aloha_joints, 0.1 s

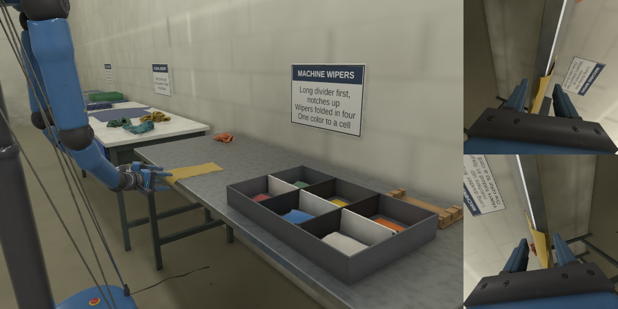R joints -53 -1 49 -110 -49 46, 441 1 1, 96 10 -25, -25 0 -97, 50. L joints -25 -13 60 -153 -31 73, 441 102 0, 95 -19 -24, 25 0 97, 50. Torso joints 815. Base. Camera -17 -1302 512, 49 82 -29, 85 -53 -5
[-0.442, -0.221, 1.047, -2.675, -0.541, 1.272, 0.53, -0.926, -0.013, 0.850, -1.919, -0.857, 0.797, 0.53, 0.815, 0.000, 0.000, 0.000]

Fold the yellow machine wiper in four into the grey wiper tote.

[-0.412, -0.186, 1.003, -2.736, -0.547, 1.314, 0.53, -0.888, 0.024, 0.789, -1.981, -0.848, 0.845, 0.53, 0.815, 0.000, 0.000, 0.000]
